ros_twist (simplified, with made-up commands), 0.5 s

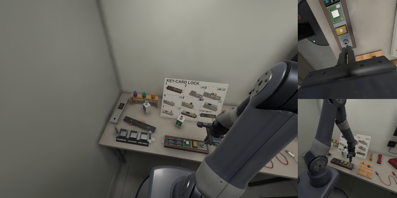R 348 -128 96, 1 0 -100, 100 1 1, 6. Base. Camera 19 167 768, 67 12 -73, 17 -98 0

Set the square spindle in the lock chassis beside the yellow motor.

twist: {linear: {x: -0.007, y: 0.008, z: -0.011}, angular: {x: 0.00, y: 0.00, z: 0.00}}
gripper: {position: 0.000}
cmd_vel: {linear: {x: 0.000, y: 0.000}, angular: {z: 0.000}}
